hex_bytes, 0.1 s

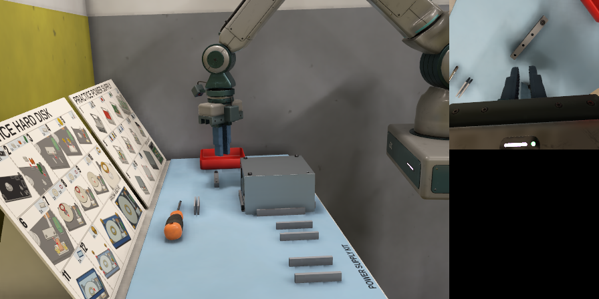R -14 266 1082, 0 100 -1, 68 0 73, 15. Base. Camera 369, -1 24 97, 100 3 0

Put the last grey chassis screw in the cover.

87B89D84A8047EE566DDB800800800
